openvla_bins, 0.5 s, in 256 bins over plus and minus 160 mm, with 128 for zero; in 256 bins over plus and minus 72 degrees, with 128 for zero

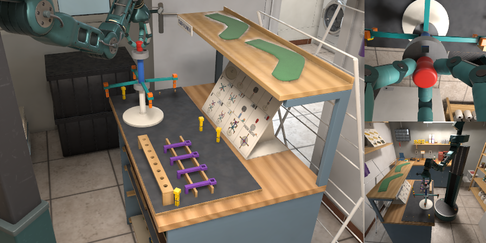R -170 -310 1483, -1 86 51, -14 50 -85, 25, tips 0 -21 152, 18 10 151, -18 10 151. Base. Camera 834, 1 -86 -51

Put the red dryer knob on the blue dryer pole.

128 128 128 128 91 106 48 128 121 130 137 133 132 119 132 131 128 128 128
